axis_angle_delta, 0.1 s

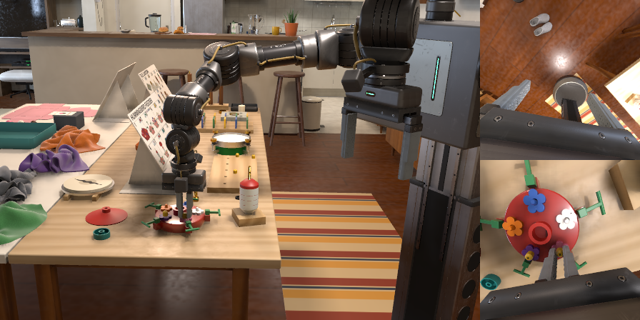R 592 -309 53, -1 0 -100, -79 62 0, 13. L 545 295 369, 0 0 -100, 0 -100 0, 110. Base. Camera 1104 792 597, -50 -81 -31, -85 52 2

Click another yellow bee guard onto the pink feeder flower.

right position: 0.0 0.1 0.4; rotation: 0.55 -0.82 -0.13 0.2; gripper: 0.0
left position: -0.1 0.0 0.1
base: 0.0 0.0 0.0
